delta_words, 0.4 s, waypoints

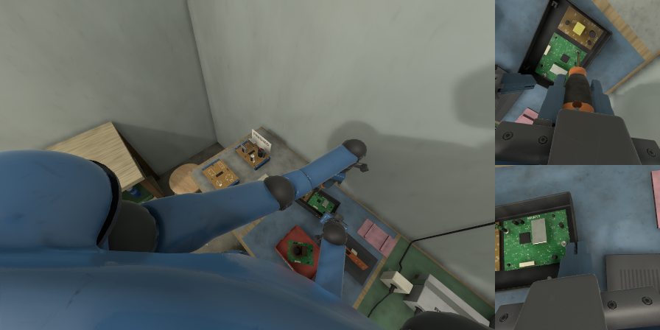R 402 777 236, 44 74 51, 75 0 -66, 2. L 360 659 359, 0 100 0, 33 0 95, 33. Base. Camera 1622, 0 83 56, 100 0 0

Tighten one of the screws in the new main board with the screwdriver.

R right 0 tipnear 1 close 2 L left 2 down 3 near 2 cw 51 close 10 B500500500
